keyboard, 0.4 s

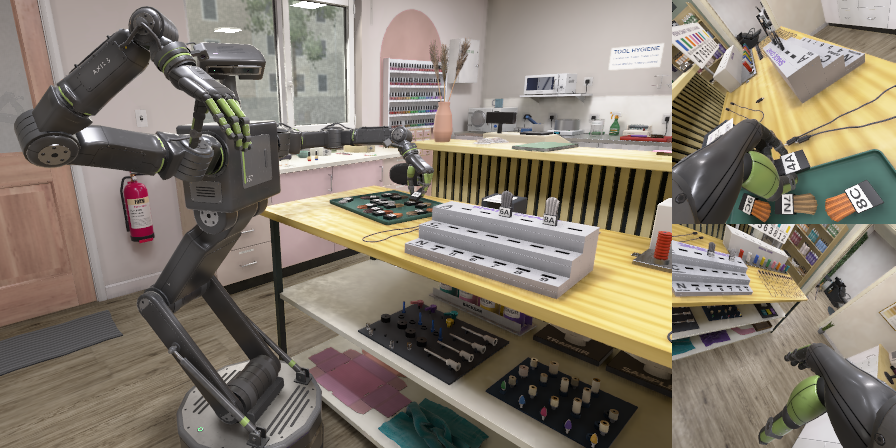R -217 69 786, 0 100 0, 93 0 -37, 96, tips 15 -12 123, 21 106 124, 4 106 125, -13 107 122, -28 104 102. L 286 321 1478, -7 100 -7, -67 1 74, 15, tips 15 -26 124, 15 -68 125, 6 -44 67, -10 -41 60, -21 -41 55. Base. Camera 421, -1 28 96, 100 2 0

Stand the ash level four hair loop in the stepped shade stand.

L> d14 r31 s85 i10 l12 x15
